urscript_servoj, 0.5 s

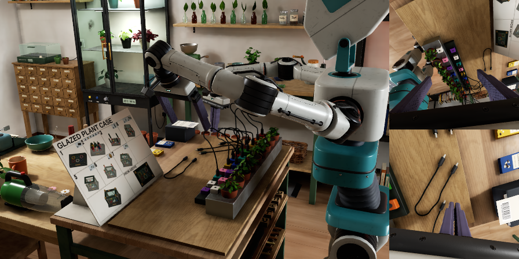R joints 95 27 -102 51 98 -80 -44, 640 -263 88, 9 0 -100, 92 -38 8, 4. L joints 127 51 -115 67 -42 102 98, 483 304 319, -10 -47 -88, 98 -20 0, 120. Torso joints 403. Base. Camera -56 1386 721, 41 -85 -33, -90 -43 -3
servoj([1.6595, 0.4653, -1.7880, 0.8896, 1.7051, -1.4047, -0.7707]) # right
rq_move(248) # right
servoj([2.2220, 0.8898, -2.0005, 1.1636, -0.7364, 1.7740, 1.7053]) # left
rq_move(17) # left
set_torso([0.403])
set_base([0.000, 0.000, 0.0000])

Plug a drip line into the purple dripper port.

servoj([1.8058, 0.5819, -1.6843, 1.0483, 1.7596, -1.4881, -1.1662]) # right
rq_move(255) # right
